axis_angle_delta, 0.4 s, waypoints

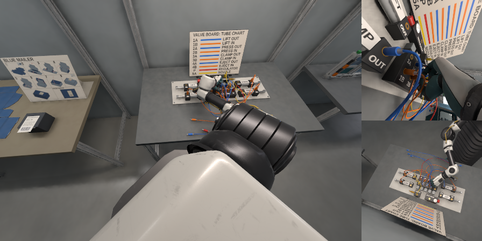R 278 -671 74, -49 -46 -74, 67 -74 2, 0, tips 17 41 104, 20 50 106, 7 45 63, -10 43 56, -22 42 51. Base. Head -45 60. Camera 32 -47 695, 36 -35 -87, -71 -71 0

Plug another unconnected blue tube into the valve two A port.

position: -0.1 -0.1 0.2; rotation: 0.76 0.63 -0.17 1.1; gripper: 0.1; thumb: 0.1 -0.7 0.2; index: -0.1 1.0 0.0; middle: 0.0 -0.1 0.6; ring: 0.0 -0.2 0.8; little: 0.1 -0.2 0.4
base: 0.0 0.0 0.0
